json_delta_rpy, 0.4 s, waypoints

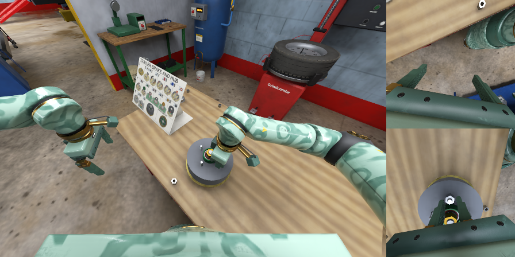R 347 -103 136, 0 0 -100, -82 57 0, 28. L 345 302 190, 0 0 -100, -99 -16 0, 110. Base. Head 0 50. Camera 132 0 584, 64 0 -77, 0 -100 0

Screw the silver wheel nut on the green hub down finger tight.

{"right": {"position": {"x": -0.1, "y": -0.4, "z": 2.5}, "rotation": {"roll": -0.1, "pitch": 0.0, "yaw": 48.4}}, "left": {"position": {"x": -0.7, "y": -0.1, "z": 0.2}}}
